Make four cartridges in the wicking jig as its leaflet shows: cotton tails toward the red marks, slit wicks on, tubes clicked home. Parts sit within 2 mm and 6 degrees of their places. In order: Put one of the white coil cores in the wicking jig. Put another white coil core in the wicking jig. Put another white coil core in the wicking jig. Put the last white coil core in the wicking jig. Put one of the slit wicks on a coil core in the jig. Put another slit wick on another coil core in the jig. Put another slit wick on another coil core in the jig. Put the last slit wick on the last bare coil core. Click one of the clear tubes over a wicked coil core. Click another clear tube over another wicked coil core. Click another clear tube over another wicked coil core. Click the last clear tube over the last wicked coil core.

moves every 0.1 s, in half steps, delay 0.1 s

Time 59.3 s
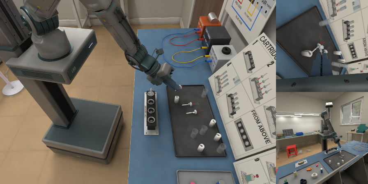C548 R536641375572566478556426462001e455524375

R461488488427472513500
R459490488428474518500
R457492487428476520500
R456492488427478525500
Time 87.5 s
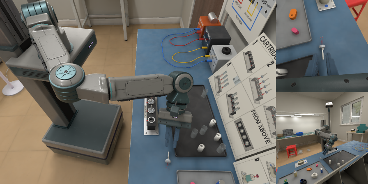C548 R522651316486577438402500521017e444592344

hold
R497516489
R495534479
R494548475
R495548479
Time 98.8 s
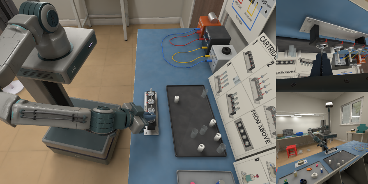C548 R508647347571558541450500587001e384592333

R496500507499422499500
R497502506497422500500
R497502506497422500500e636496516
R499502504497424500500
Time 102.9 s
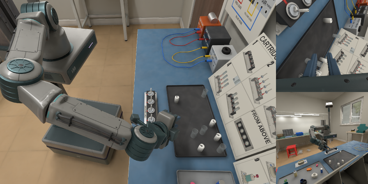C548 R529640335557558558534419548022e419576334

R522504482535564527504
R524502484536564526500
R521504484539566523500
R521504484540566522500
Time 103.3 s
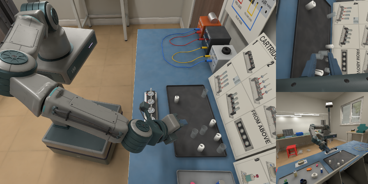C548 R533641332569558543563422505026e418569334

R521504481540566519504
R522504482541566514500
R519506482543566513500
R521504481543564510500
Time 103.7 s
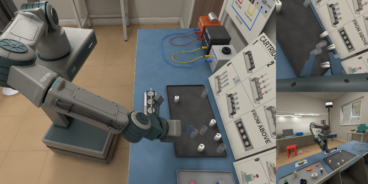C548 R538642328577558525562437454030e419563335

R522504482543564507500
R521506481544566506500
R519508480544566503500
R523508478544566500500
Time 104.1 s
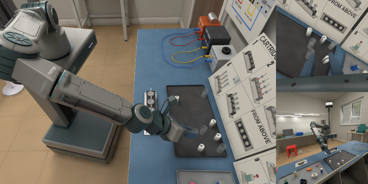C548 R542643324581558505534461414030e423560337

R525508480542564499500
R525508480540560496500e521518504
R522508482532552495500e518526501
R519510482521536495500
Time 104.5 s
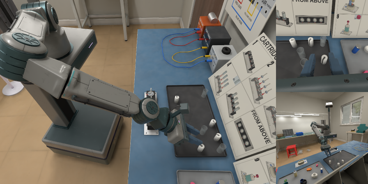C548 R547645320579559486491490401030e427562337

R515512487511518497500
hold
hold
R500498500
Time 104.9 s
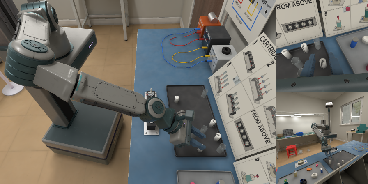C548 R550647317578559479474500404030e430566338

hold
hold
hold
R504516498
R506534497
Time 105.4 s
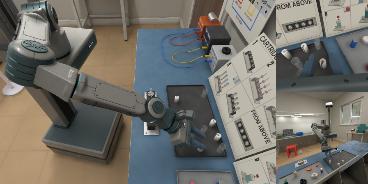C548 R550647317578559479474500403030e429566337

R506546497
R503542497
R500532500
R500520500
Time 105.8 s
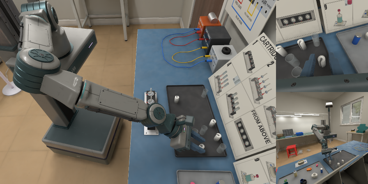C548 R551654317578559479474500403030e431574337

R500508500500502500500
hold
hold
R500500500500500500470
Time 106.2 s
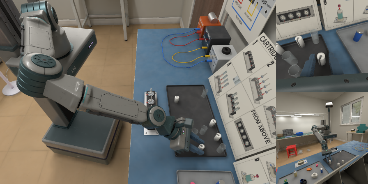C548 R551657317578559478473500404030e431577337

hold
hold
hold
hold
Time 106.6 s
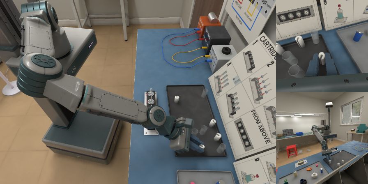C548 R551657317578559478473500404014e431577337

hold
R500484500
R497468506500498500500
R484446523500494500500
R467436546500488500500
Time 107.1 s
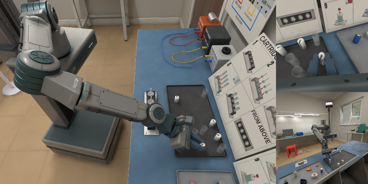C548 R551653318578559479474500403013e430574337

R451442569500480500500
R442460585500474500500
R437474592500470500500
R435478595500466500500
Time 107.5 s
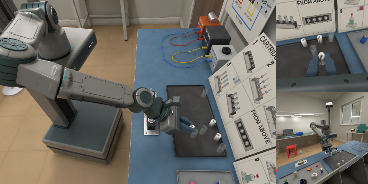C548 R543643330580559488485500401013e420563335

R436480597500464500500
R436482597501464501500
R435482598501464501500
R433482597500466500500
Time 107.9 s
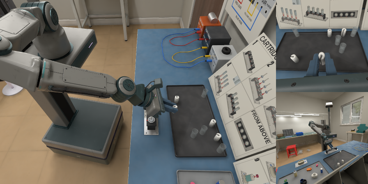C548 R530639349581559507509500400013e409557334

R432482595500468500500
R433484594500470500500
R439490588500474500500
R448496575500482500500
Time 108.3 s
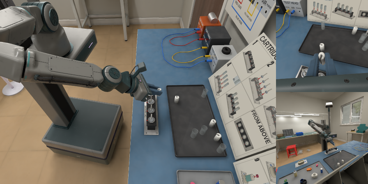C548 R514635371577559526533500405013e401551335

R463504551501490501500
R478510529
R492510512
hold
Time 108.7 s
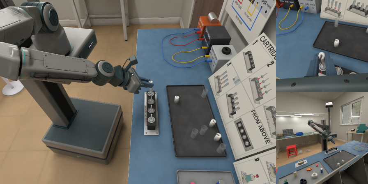C548 R508635380575559531538501408013e396551335

R500500500
hold
hold
R504500501
R507500501
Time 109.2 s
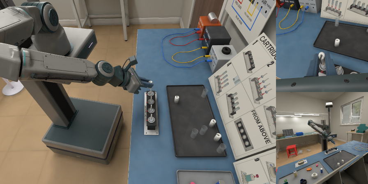C548 R508636380574559531538501408013e396551335

R507502501
R503504500
R500506500
R500506500
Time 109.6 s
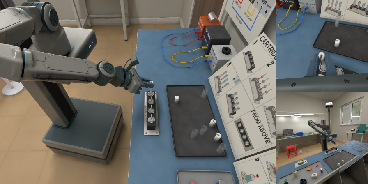C548 R509636381574559531538501408013e398552335

R500504500
R500504500
R500504500497500500500
R500506500
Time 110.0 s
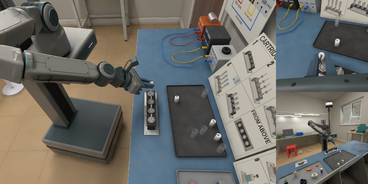C548 R509637381575559531538501408013e397553334

R500508500
R500514500
R501518501
R501520501
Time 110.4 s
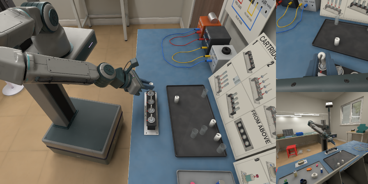C548 R509638380574559531538500408015e398554334

R500520500
R499520499
R500516500
R500512500
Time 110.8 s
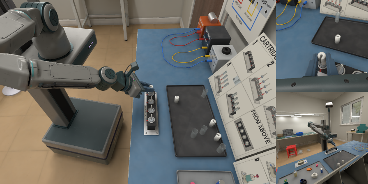C548 R509643381574559531538500408017e398559333

R500510500
R501510499
R501508499
R500508500
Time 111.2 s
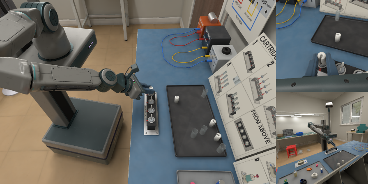C548 R509645381574559531539500408017e398561332

R500506500
hold
hold
R500504500501500501510
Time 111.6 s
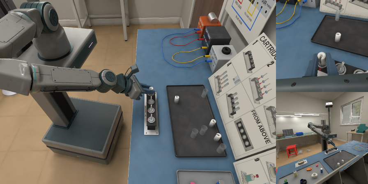C548 R509646381575559531538500408017e398562332

hold
hold
hold
R500492500
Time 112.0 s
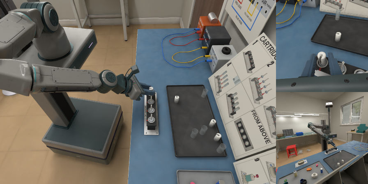C548 R509646381574559531538500408027e398562332

R500478500
R513464493500504500500
R530458477500508500500
R553466459499516501500
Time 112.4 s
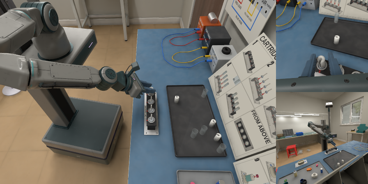C548 R510641379575559530537500407027e398558333

R569484444499526501500
R575498439500536503500
R572504439500540503500
R565506443500540503500
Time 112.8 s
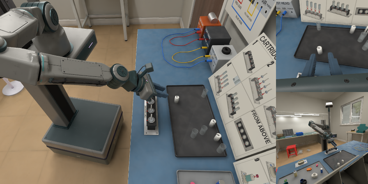C548 R524638368578561515518501402027e406555334

R561508445499538501500e551522504
R558508445499538501500e554522507
R555506448500540503500e553518508
R554506449500540503503e554522510
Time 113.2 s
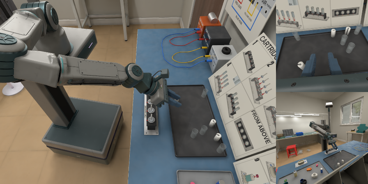C548 R536640356578562493491500400027e417560335

R555506450500540503500
R557508449500538503500
R558506447500538503500
R558508445500540503500
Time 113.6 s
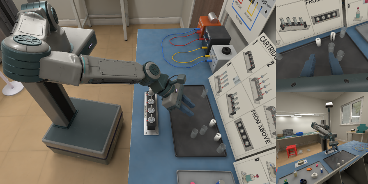C548 R548641346572564473465500406030e429563338

R563508442503540503500
R566510442503536503500
R565512443501530501500
R554514455500522500500
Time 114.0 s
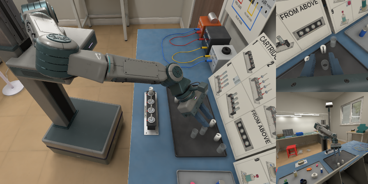C548 R559643335563565458444500417030e444567344

R535514469
R518510484
hold
hold
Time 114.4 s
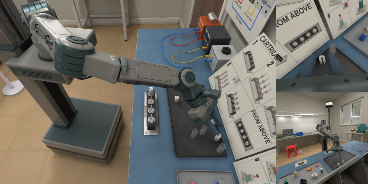C548 R567646328558566452436500423030e453572349

R500500500
hold
R503510497
R510526495
R511540494e517536508
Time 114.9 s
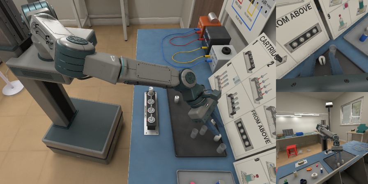C548 R567646328558565452436500423030e453572349

R510546495e514538508
R504538496e507532504
R501526499500500500500e507522504
R501512501e501512501
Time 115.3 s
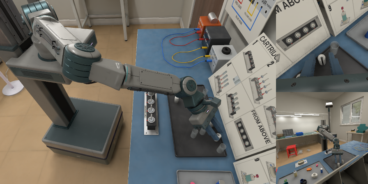C548 R569654327558566452436500423030e455579351

hold
hold
R500498500500500500470
hold
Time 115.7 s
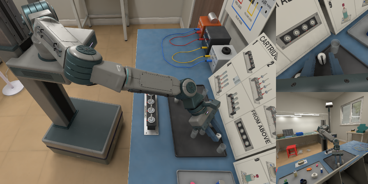C548 R570656327558566452436500423030e456581351

hold
hold
hold
hold
hold
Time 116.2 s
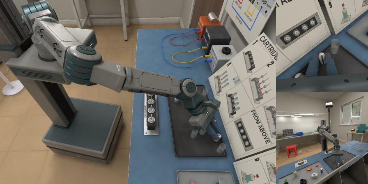C548 R570656327558566452436500423014e456581351

hold
R500484500
R496468502
R476446513500496500500
R453438530500490500500
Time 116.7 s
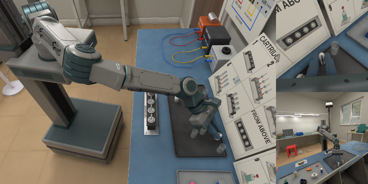C548 R570654327558565452436500423013e455578351

R430442544500484500500
R418458555500480500500
R410472561499478501500e415454461
R407478561499476501500e414460466
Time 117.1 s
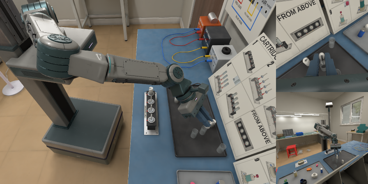C548 R557642335563565458444500417013e442566344

R407480561501474501500e413464470
R408480562501472501500e413466476
R407482563501472501500
R407482563500472500500
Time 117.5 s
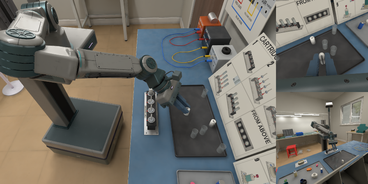C548 R539637348569566469459500409013e425559337

R407482563500474500500
R408482562500476500500
R414488556501482501500
R424496549501486501500
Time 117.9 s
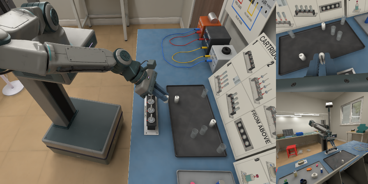C548 R522634359573565480474500403013e408552335

R447506535500492500500
R471512519
R489510509
hold
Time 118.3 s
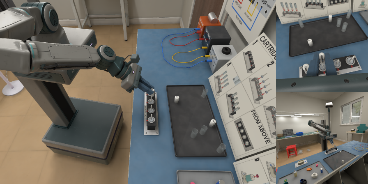C548 R509633368575565487482500402013e400552335

hold
hold
R501504499
R501508499
